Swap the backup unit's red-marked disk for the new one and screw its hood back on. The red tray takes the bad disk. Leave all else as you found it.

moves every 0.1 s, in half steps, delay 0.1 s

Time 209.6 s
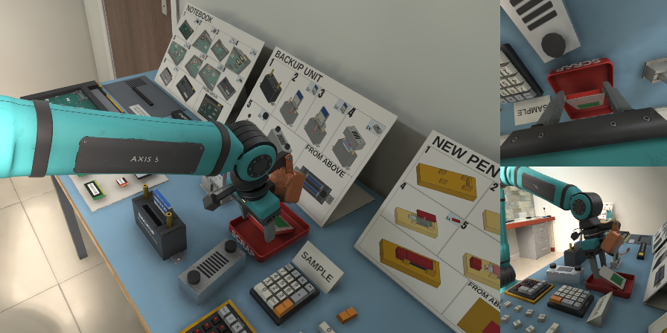C538 R515654387514598511439500579069

R488528492485500519500
R493514496492500512500
hold
R497500497497500503500
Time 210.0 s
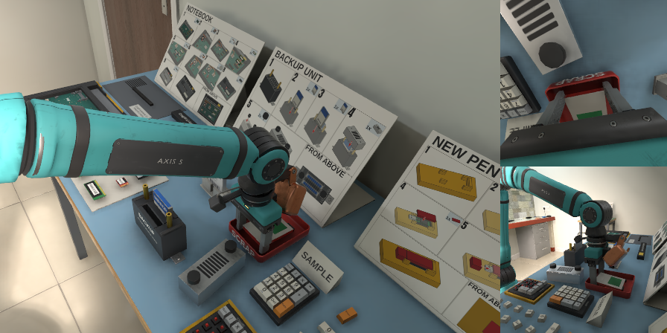C538 R513660386501600501439500579070

hold
hold
hold
R497500500499500501510
R497500500499500501509
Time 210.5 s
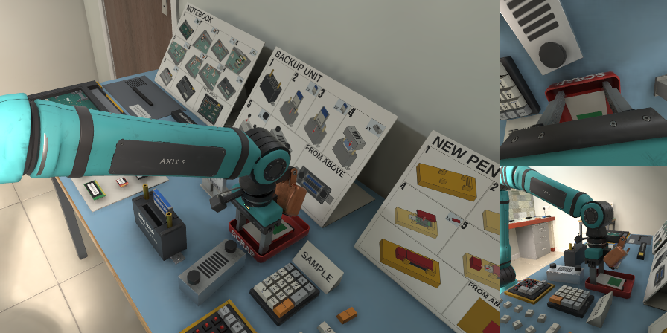C538 R513660386500600500439500579070

hold
hold
hold
R499496499
hold
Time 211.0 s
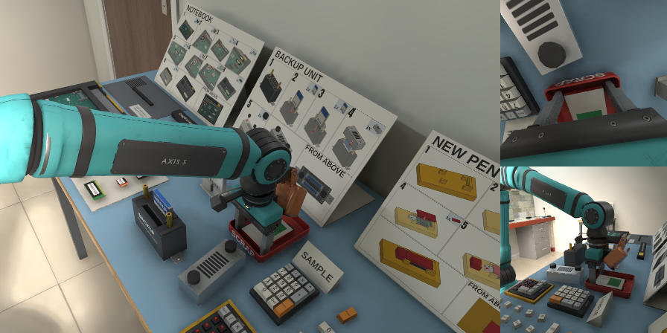C538 R513661386500600500439500579078

hold
R497482500
R497464500
R493434505
R489408512
R481396526
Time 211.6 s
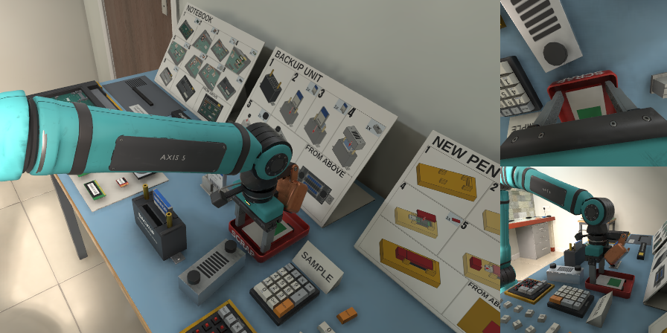C538 R513655386500600500439500579078

R472396542500500500503
R461406561
R447418579500500500506
R438432595
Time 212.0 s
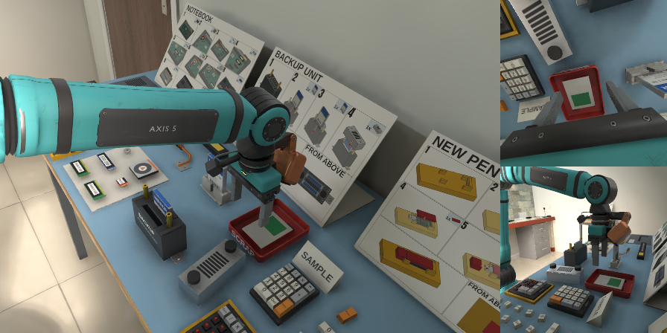C538 R510641392500600500439500579081

R429444608
R427452617
R425458616500500500504
R436474601
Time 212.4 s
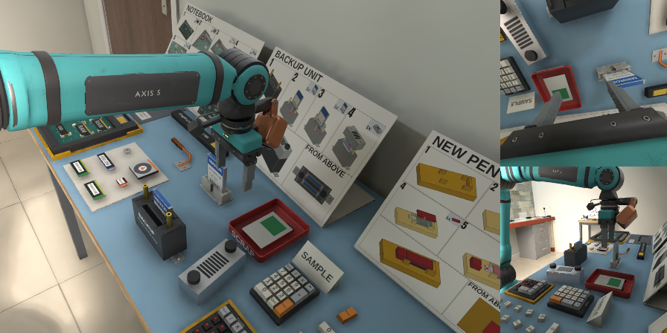C538 R498631410500600499439500579088

R447492579
R466508550
R481516526
hold
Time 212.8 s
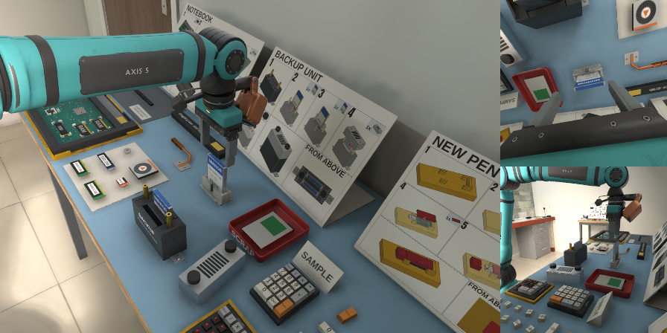C538 R491629422500600499439501579088

R496506502
hold
hold
R499498499
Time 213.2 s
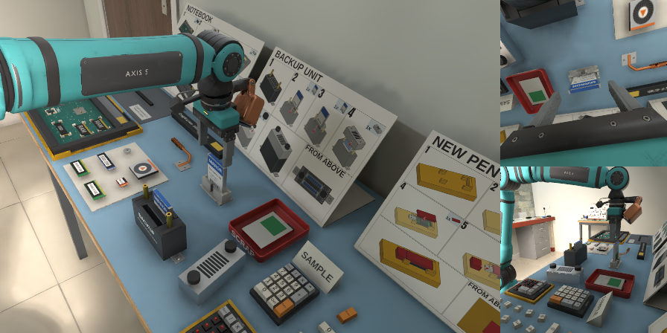C538 R490631423500600500439500579088

hold
R499502499
R499512499
R500524500
R499538501
R499542501
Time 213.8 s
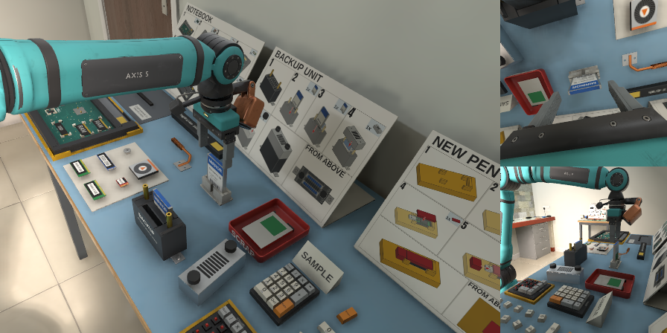C538 R490633423500600500439500579088

R497536500
R499522499
hold
hold
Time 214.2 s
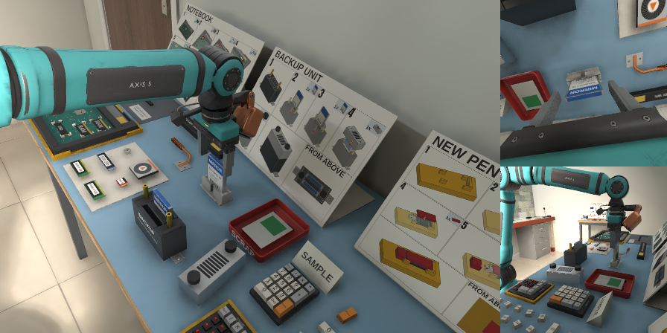C538 R490639423500600500439500579088

hold
R497498500501498499460
R497498500501498499460
R497498500500500500460
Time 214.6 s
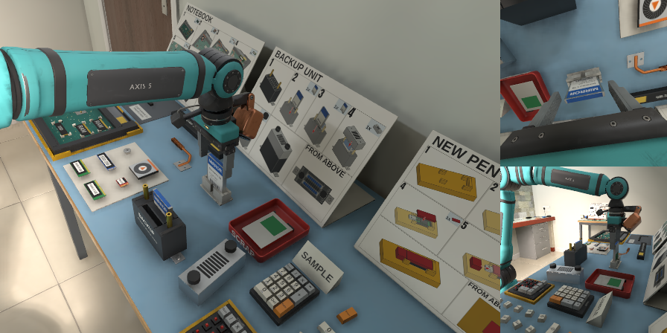C538 R490640423500600500439500579083

R499498499500500500490
R499498499500500500490
R499498499500500500490
hold
hold
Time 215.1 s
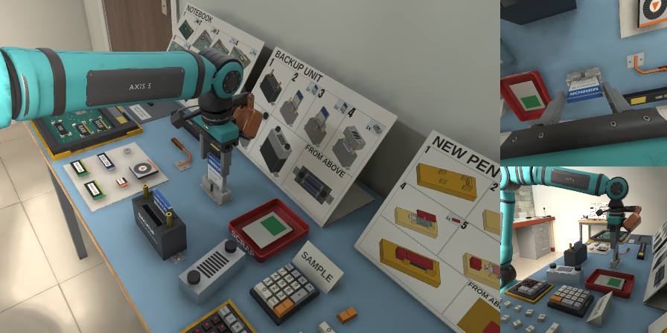C538 R490640423500600500439500579069

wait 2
R499484499
R497466497
R497432497
R493404493
R485388484
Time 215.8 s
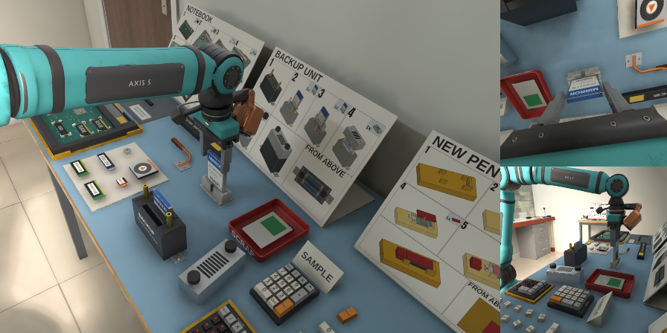C538 R490634423500600500439500579069

R472392469
R453410444
R435428423
R422446405
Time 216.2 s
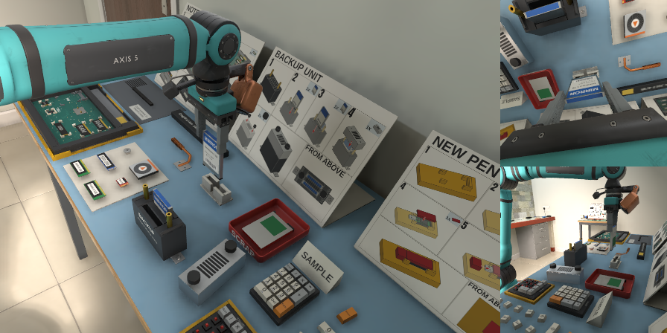C538 R487620419500600500439500579069

R413456397
R410462391
R410466391
R416474397
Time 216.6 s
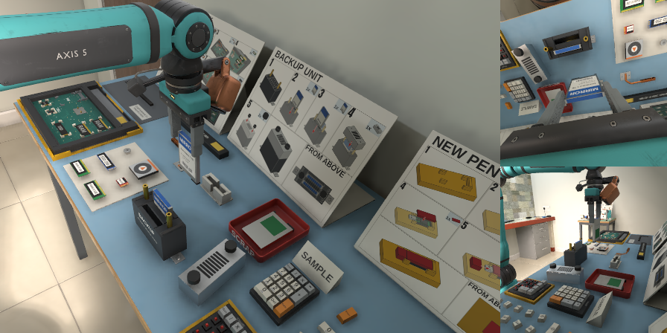C538 R474612404500600500439500579069

R423486409
R440504429
R456522450
R476538470
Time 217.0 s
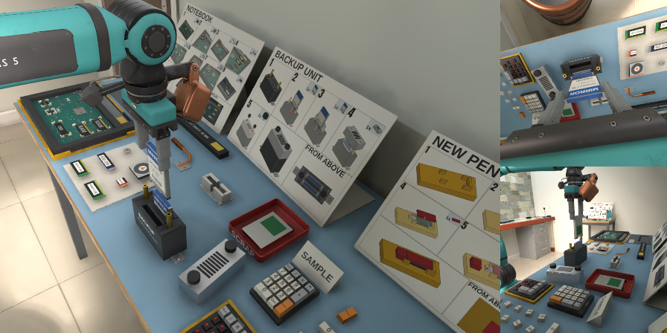C538 R462609389500600500439500579069

R487548485
R495544493
R497532497
R499518499
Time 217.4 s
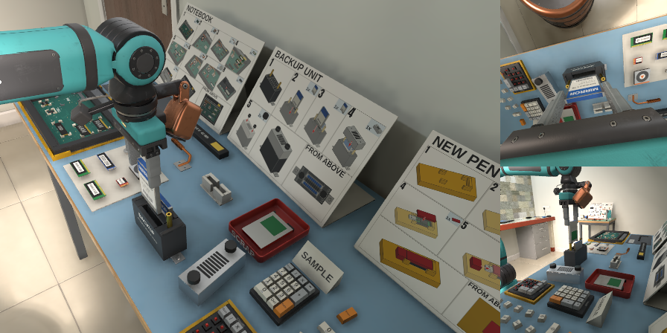C538 R459616385500600500439500579069

hold
hold
hold
hold
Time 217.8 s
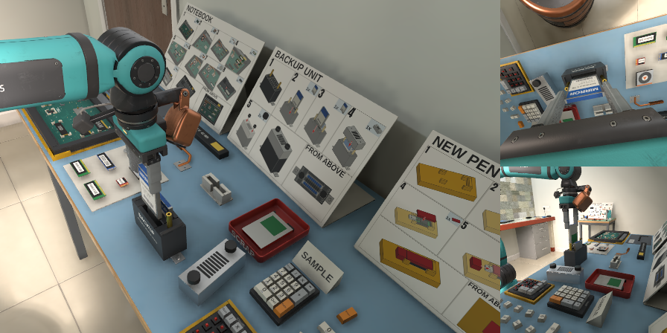C538 R459619385500600500439500579069

R499502499
R499506499
R499516499
R499524499
R499536499
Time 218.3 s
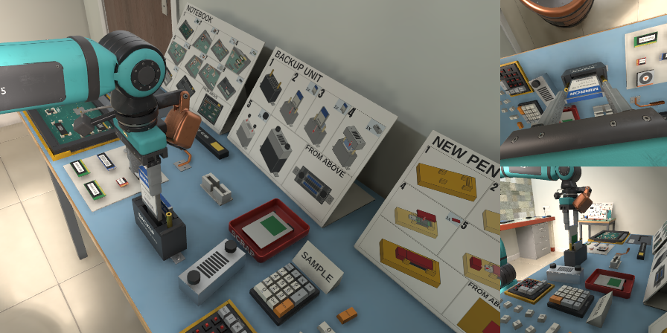C538 R459621385500600500439500579069

R499546499
R499560499
R499570499
R499570499
